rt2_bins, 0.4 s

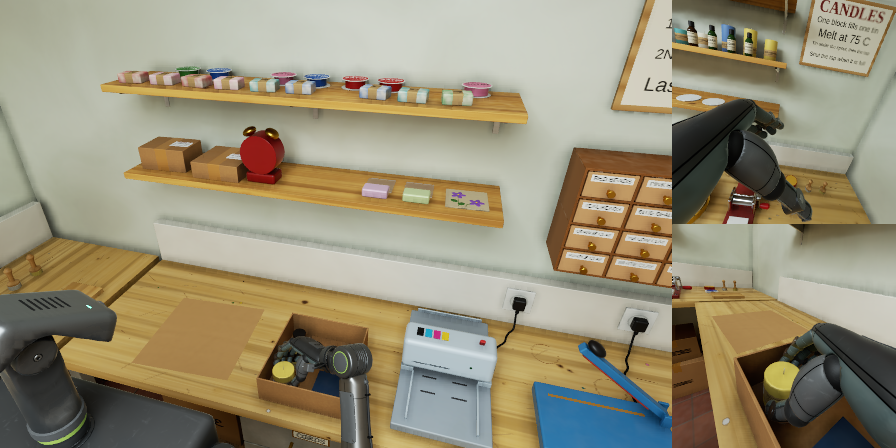R 529 -101 49, -17 52 -84, 74 63 24, 57, tips 18 17 148, 25 93 149, 5 92 149, -15 93 145, -33 90 130. L 419 644 567, 63 42 -65, 34 -91 -25, 114, tips 18 13 147, 25 -124 148, 5 -124 149, -15 -125 145, -33 -123 122. Camera -191 -450 962, 84 24 -50, 27 -96 0

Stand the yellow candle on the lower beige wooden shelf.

0 128 128 128 128 128 128 167 130 150 123 127 116 126 128 123 127 128 126 128 128 130 128 128 128 128 128 128 128 0 128 128 128 128 128 128 128 128 128 128 128 128 128 128 128
